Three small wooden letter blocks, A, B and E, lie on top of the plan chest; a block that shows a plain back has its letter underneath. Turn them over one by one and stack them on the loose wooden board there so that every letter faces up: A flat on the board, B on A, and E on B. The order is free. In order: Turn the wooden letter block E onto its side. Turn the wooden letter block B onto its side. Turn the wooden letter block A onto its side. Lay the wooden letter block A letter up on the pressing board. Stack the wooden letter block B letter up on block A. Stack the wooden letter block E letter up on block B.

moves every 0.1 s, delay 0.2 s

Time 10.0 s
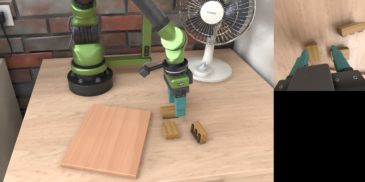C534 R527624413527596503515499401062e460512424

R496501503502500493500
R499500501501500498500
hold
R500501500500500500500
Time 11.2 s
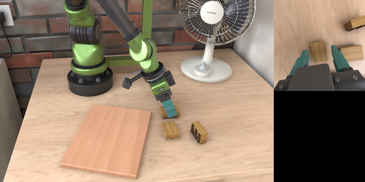C534 R526628415540591506514500401062e455514420

R500506500500500500460
hold
R500500500500500500460
R500500500500500500490
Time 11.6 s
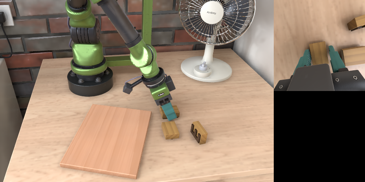C534 R526631415540591506514500401039e458516418

R500500500500500500490
R500500500500500500490
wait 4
R500496500
R500492500500500501500
R501489500499500504500
R502488500499500508500
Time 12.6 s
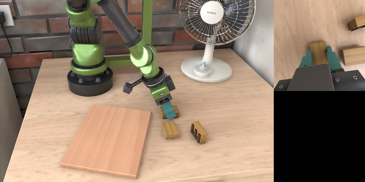C534 R526630415540591506514500401039e457515419

R502492501498499516500
R503496501496499523500
R504497500495499526500
R504497500495499527500
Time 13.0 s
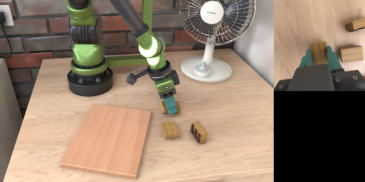C534 R527626415517598503515500401039e466512426

R503498501495500528500
R503498501495500528500
R503499501495499528500
R503499501495499528500
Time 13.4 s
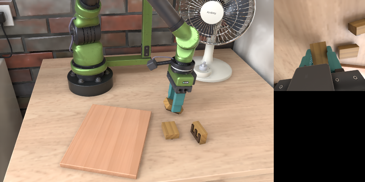C534 R529625415481598497516500401039e485518425

R503498501495499528500
R503498501495499528500
R502499501495499528500
R502499501495499527500
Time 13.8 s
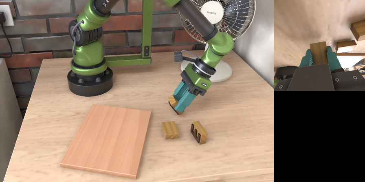C534 R531624415438578488518500402039e505531427

R503499501495500526500e535540516
R503500501496500523500e529540513
R501505501497500516500e518531508
R500509501498500508500e510520502
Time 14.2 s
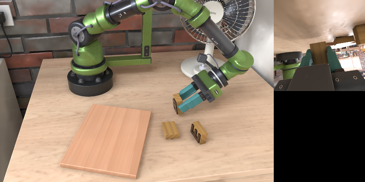C534 R532624416415551484519500402039e521549434

R500508501e503511498
R500505501e500506496
Re499503496
R500501499
